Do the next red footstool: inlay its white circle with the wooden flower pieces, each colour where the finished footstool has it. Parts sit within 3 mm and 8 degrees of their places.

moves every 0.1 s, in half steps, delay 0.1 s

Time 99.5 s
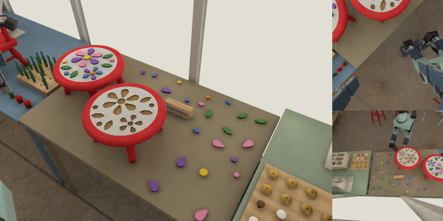C547 R374630407499600497547497412138e386547323

hold
B503499503
B510495509
B520490518
B530486527
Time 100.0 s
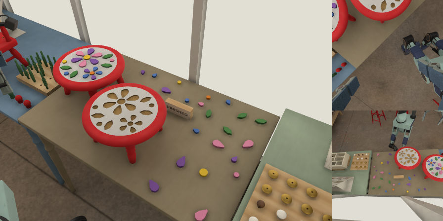C547 R375630407500600497549497413138e390547324

B539482536
B547479543
B553477547
B557475551
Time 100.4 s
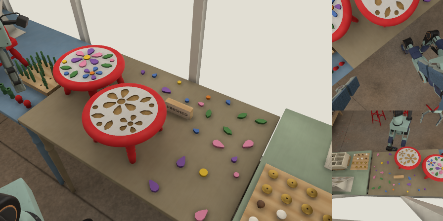C547 R383630409500600497560497420138e408547328

B559475553
B560475554
B559475553
B555476551
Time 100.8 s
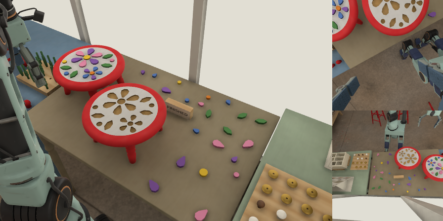C547 R394630413500600497572497431138e431547337

B551477547
B545480541
B536484533
B527488525
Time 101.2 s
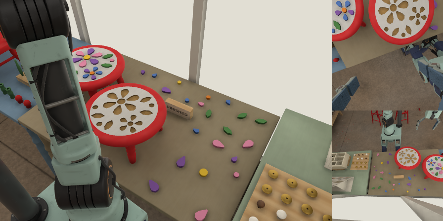C547 R401630416501600497580497440138e448547346

B518491516
B508496507
hold
hold
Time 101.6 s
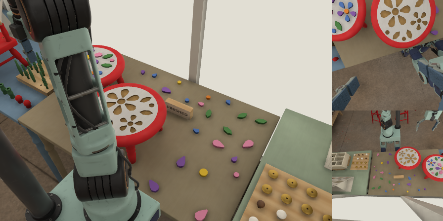C547 R402630417501600497582498443138e452547349

hold
hold
hold
R512512498
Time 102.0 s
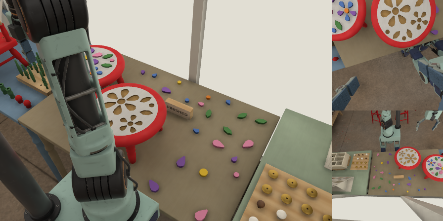C547 R402630417501600497582497443138e452547348

R527524495500500500460
R535534497500500500460
R536540508500500500460
R536548533500500500460
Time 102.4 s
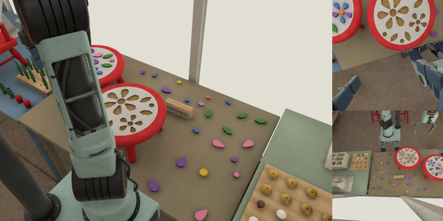C547 R409637417501600497582498443120e453546347

R535554552500500500460
R543556545500498500460
R555556525502498499460
R573554504503500501469
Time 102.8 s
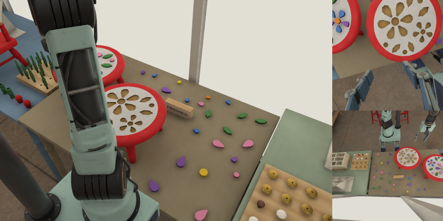C547 R419649426501600497583497444063e454548355

R587554492
R596550484502500499500
R599544481502498499500
R598536479
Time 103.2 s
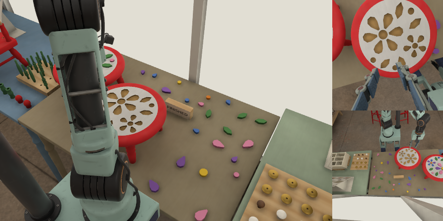C547 R439660424500600498583499444046e458547351

R599530473
R602524470
R602518465500498500500
R600512462
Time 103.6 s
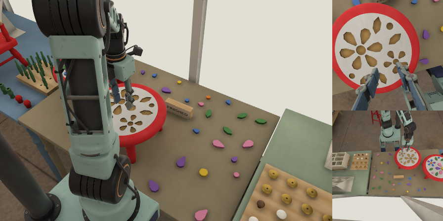C547 R462666417499600498583499445046e461546346

R598508458501498497500
R600506453
R596506446
R587510437
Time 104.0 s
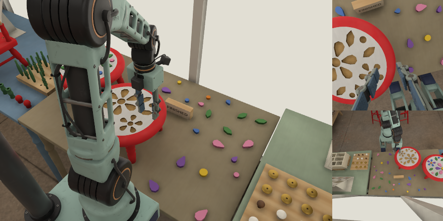C547 R483668407500600499584500445046e462545340

R577516429499498498500
R563524432
R554530439500500500500
R559544457
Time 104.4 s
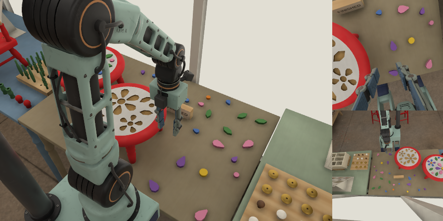C547 R498673392499600500584500446046e463545336

R571558471499498498500
R571572480
R566582483
R560590486501500497500
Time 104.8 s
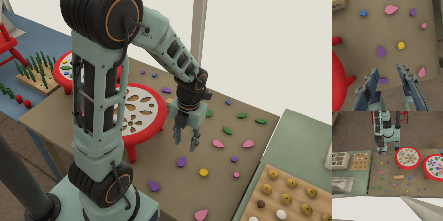C547 R513688386499600499585500447046e476548349

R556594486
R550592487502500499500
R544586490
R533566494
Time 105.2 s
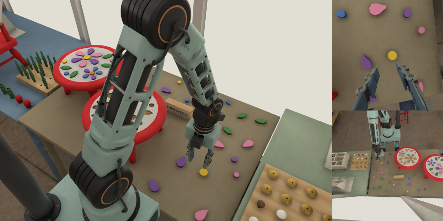C547 R524708383499600500585501447046e495559360

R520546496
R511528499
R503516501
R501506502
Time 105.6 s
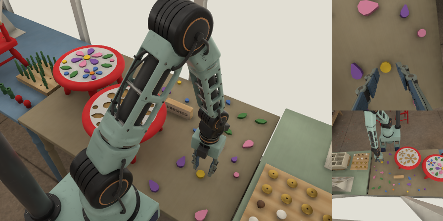C547 R527716383499600500585500447046e501564364

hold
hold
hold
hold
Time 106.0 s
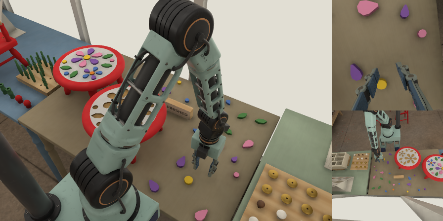C547 R527716383500600500585500447046e501564364

R493486495500498500500
R482472492
R461476482500496500500
R445492475500494500500
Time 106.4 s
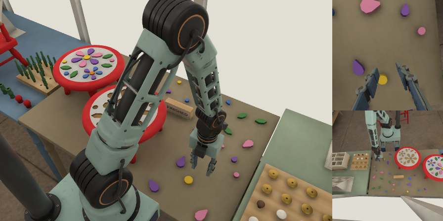C547 R523712381500600500586500449046e497560361

R445508475500494500500
R458518482500496500500
R477520492
R492516498498498501500
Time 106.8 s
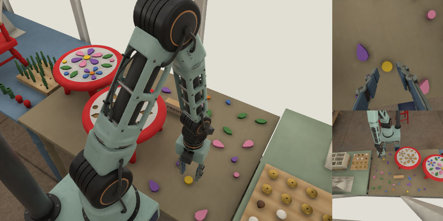C547 R514715376500600500587500451046e496560362

R500508500
hold
hold
hold
R500512500
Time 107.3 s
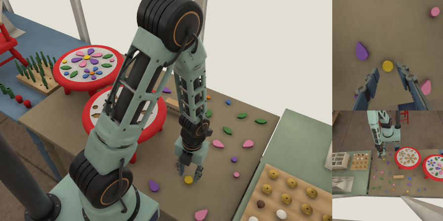C547 R514716376500600500588500452046e496561363

R500526500
R500528500
R500524500
R500516500
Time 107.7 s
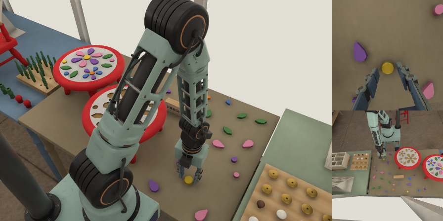C547 R514721376500600499588500452046e501565366

R500508500
hold
hold
R500500500500500500460
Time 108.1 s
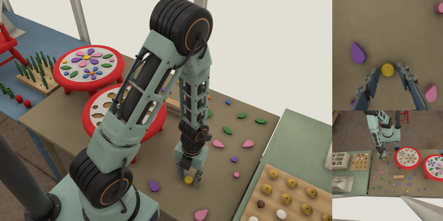C547 R514722376500600500588500452046e502566367

R500500500500500500460
R500500500500500500460
R500500500500500500465
hold
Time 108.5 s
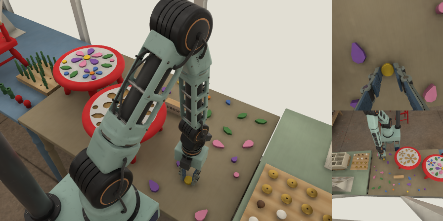C547 R514722376500600500588500452031e502566367

hold
hold
hold
R498484501
R495466503
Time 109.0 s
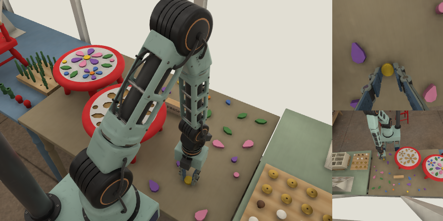C547 R514722376500600500588500452030e501565366

R488442511
R481420519500502500500
R474406523
R473402526
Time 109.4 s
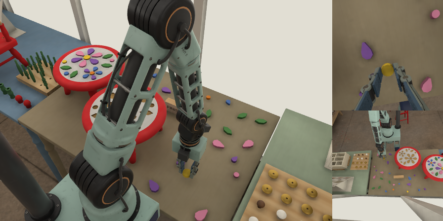C547 R510707380500600500587500451030e484553357

R472404529499502503500
R467406532499504503500
R459414538500504500500
R451422549
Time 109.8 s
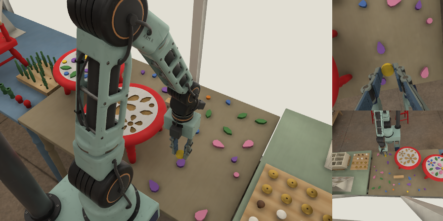C547 R503686386500600500586500450030e468546343

R443434558498502501500
R435448565499504503500
R431466569
R428480573501502502500
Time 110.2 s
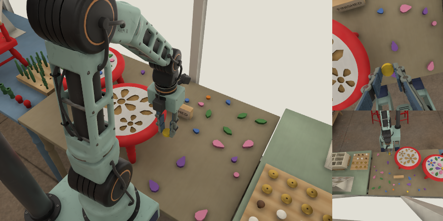C547 R490673399501600500585499448030e463545339

R425492575501504502500
R424498573
R423502576503502501500
R425506575503504501500
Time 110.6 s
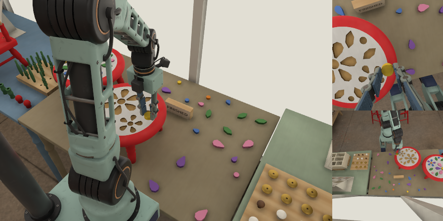C547 R474671415500600499584499446030e463547349

R422508574
R424512573501502502500
R430518568
R439524560503502501500
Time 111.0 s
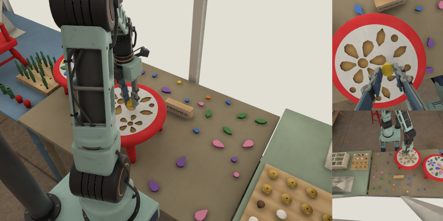C547 R457673431500600499583499444030e462551363

R454526545
R471522530
R485516515
R496512505
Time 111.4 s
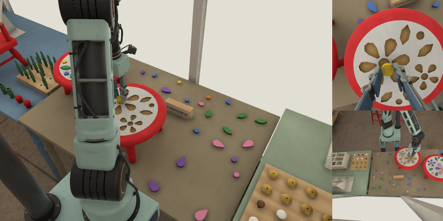C547 R448678440500600500582500443030e460555371

hold
hold
hold
hold
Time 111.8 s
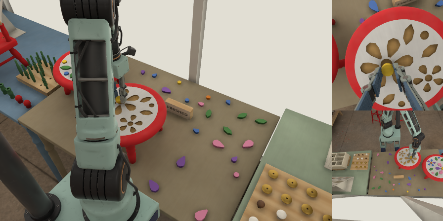C547 R448679440500600500582500443030e460555371

R502502504
R505504509
R505506509
R503508505
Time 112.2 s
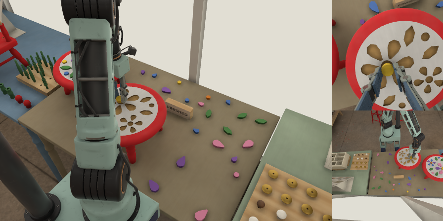C547 R449680441500600500583500443030e460556373

R501510502
R501510502
R500510500
R500508500
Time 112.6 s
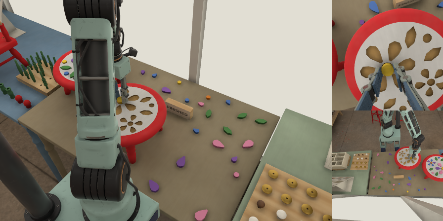C547 R449682442500600500582500443030e460557374

R500508500
R500508500
hold
R500502500
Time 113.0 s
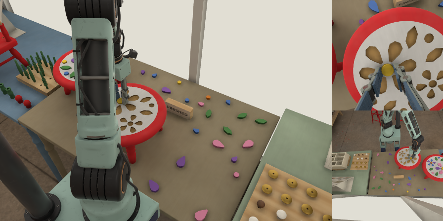C547 R449684442500600500582500443030e460557375

hold
hold
R500502500500500500510
R500502500500500500506
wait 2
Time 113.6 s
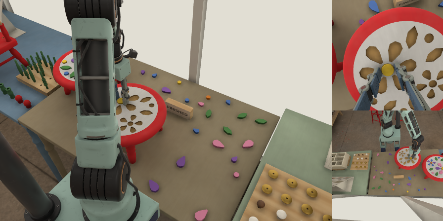C547 R449684442500600500583500443037e460557375

R501494497
R504478495
R516460487500500500511
R533450473
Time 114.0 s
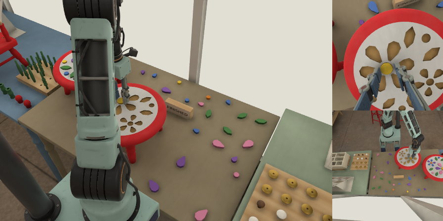C547 R450679440500600500582500443039e461555371

R550456455
R570470440500498500500
R582484428498496501500
R584492427
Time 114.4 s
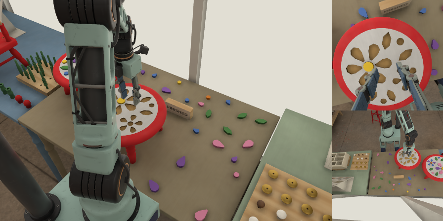C547 R464672428499600501583501445047e463549357

R585496427497498499500
R583500426499496498500
R584504425499496498500
R585510427
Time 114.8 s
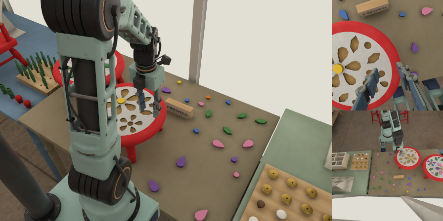C547 R483672411500600501585501447047e464546345

R582520428497498499500
R577534433497496499500
R570554440
R557578451499496498500
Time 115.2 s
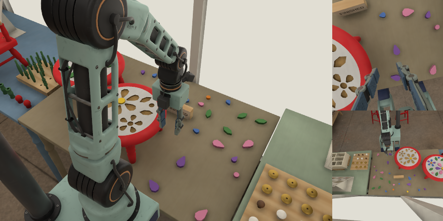C547 R500679396499600500586501449047e468546344

R537594468
R518606483499498498500
R504608495499496498500
R498606501
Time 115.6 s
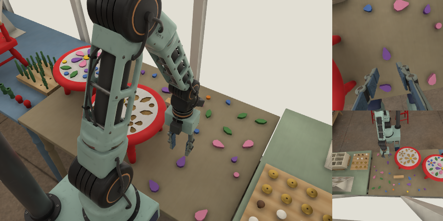C547 R506702392499600500587501451047e482554360

R499590503
R499566503
R498544501502498499500
R500524500
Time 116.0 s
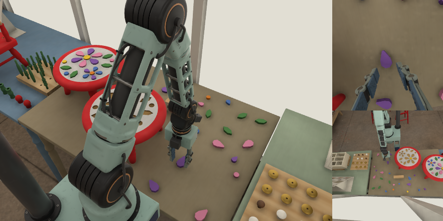C547 R506718392500600500588500452047e491563372

R500512500
hold
hold
hold
R503502505
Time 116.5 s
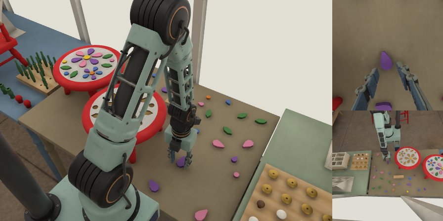C547 R506719392500600500588500452047e492564373

R506506511
R505512509
R503512505
R501510502
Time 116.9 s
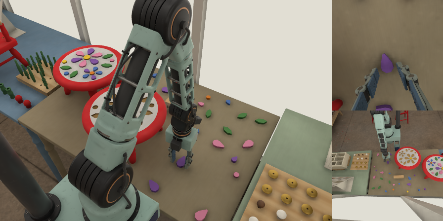C547 R506721394500600500588500452047e493566375

R500508500
hold
hold
R500498500500500500460
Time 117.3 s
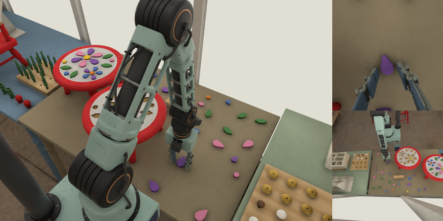C547 R507722394500600500588500452047e494567376

R500500500500500500460
R500500500500500500460
R500500500500500500464
hold
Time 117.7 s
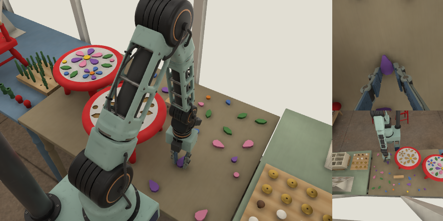C547 R507722394500600500588500452031e494567376

hold
hold
hold
R500484500
R498464501500502500500
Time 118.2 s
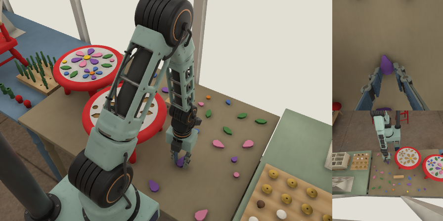C547 R507722394500600500588500452030e493566375

R495436503500504500500
R491416505500508500500
R488404507500512500500
R486396508498514501500
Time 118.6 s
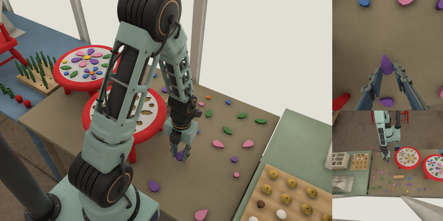C547 R505706394500600501586500448030e482554363

R484396509498516501500
R480398513498518501500
R468404520498520501500
R456412528498520501500
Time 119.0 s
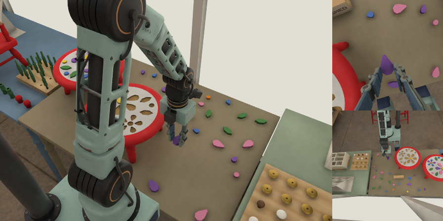C547 R501683397500600500578500438030e468547346

R439436538500520500500
R425460545500520500500
R414482551498520501500
R410496556501520502500
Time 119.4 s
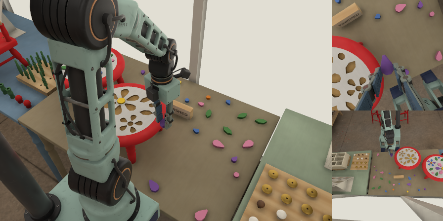C547 R487671405501600500568499427030e463545342

R408506557501520502500
R409510554501520502500
R407510555502520504500
R409512554504518503500
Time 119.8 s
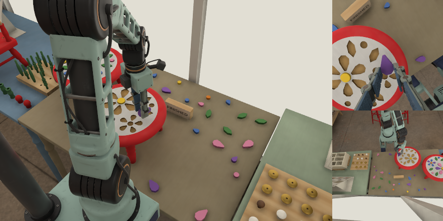C547 R466672417501600499556499417030e461547351

R409512554503518501500
R409514554501518502500
R414516551501518502500
R423516546501514502500
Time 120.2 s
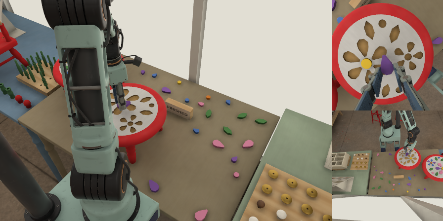C547 R446675429500600499544499410030e457551363

R440514537501510502500
R461512524503506501500
R481512510
R495510503
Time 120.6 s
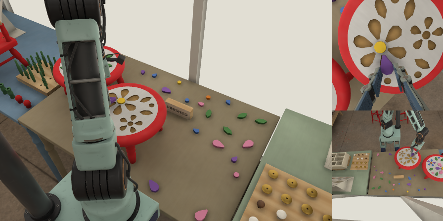C547 R435678436500600500537500407030e453554369

hold
hold
R500500500
hold
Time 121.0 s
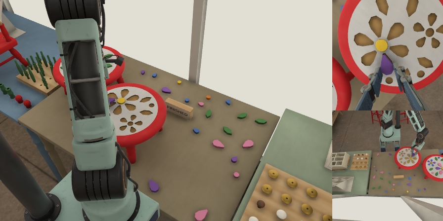C547 R435679436500600500537500407030e453554370

R500502500
R500506500
R500512500
R500512500
R502512499500502500500
